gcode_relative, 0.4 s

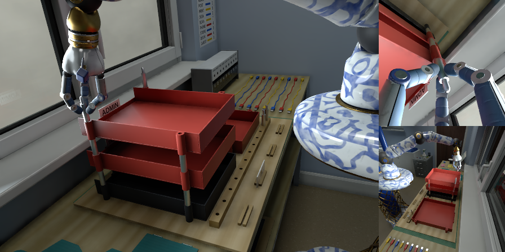R 675 298 279, 25 4 -97, 95 17 25, 10, tips 0 -13 146, 11 6 146, -11 6 146. Base. Camera 152 784 519, 41 -81 -42, -90 -42 -8

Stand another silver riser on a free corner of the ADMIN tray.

G91 G1 X0.0 Y0.0 Z0.0 A0.0 B0.0 C0.0 S14.8
M100 (thumb) 0.0 -4.3 -0.4
M100 (index) 3.3 2.7 -0.2
M100 (middle) -3.3 1.8 -0.2
